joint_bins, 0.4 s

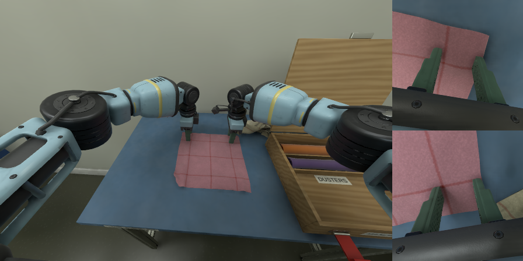R joints 122 12 -105 54 -80 80 -49, 649 -116 20, 0 -1 -100, 100 0 0, 39. L joints 123 6 -108 50 104 -79 -48, 647 79 21, 0 0 -100, 100 0 0, 40. Torso joints 378. Base. Head 5 42. Camera 208 7 447, 74 6 -67, 9 -100 0

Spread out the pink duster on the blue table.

125 128 127 126 127 125 127 90 124 127 128 124 126 130 126 87 128 128 128 128 128 128
